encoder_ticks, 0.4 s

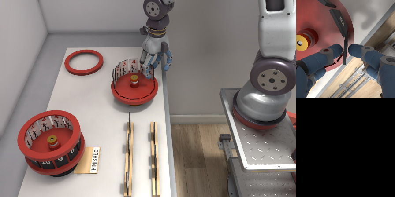R joints 27 14 132 5 34 112, 633 -168 156, 4 4 -100, -81 -59 -6, 7, tips 19 -11 145, 18 12 146, -18 41 147, -18 -41 146. Torso joints 411. Base. Camera 677 619 807, -2 -70 -72, -100 3 0
2361,2202,3549,2110,2430,3323,7,19,-11,145,18,12,146,-18,41,147,-18,-41,146,411,0,0,2048

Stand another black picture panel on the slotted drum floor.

2361,2202,3549,2110,2430,3323,24,18,-23,147,18,19,146,-18,41,147,-18,-41,147,411,0,0,2048
